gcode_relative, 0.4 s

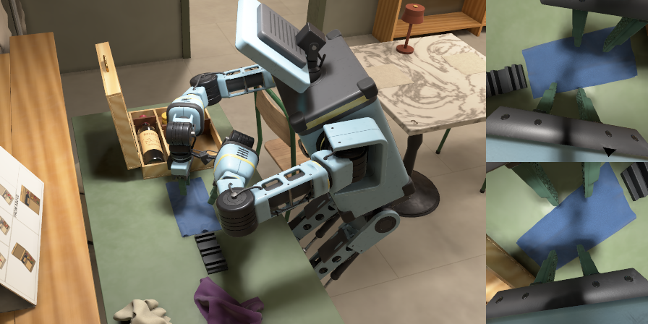R 491 18 65, -5 1 -100, 27 96 0, 39. L 407 68 60, 38 3 -92, -27 -95 -15, 39. Base. Camera 546 1307 1192, -14 -77 -62, -99 16 3

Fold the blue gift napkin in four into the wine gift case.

T1 G91 G1 X14.0 Y19.1 Z-2.6 A0.9 B3.3 C14.2 S41.7
T2 G91 G1 X2.4 Y-16.4 Z-4.4 A-4.3 B0.0 C14.3 S41.8
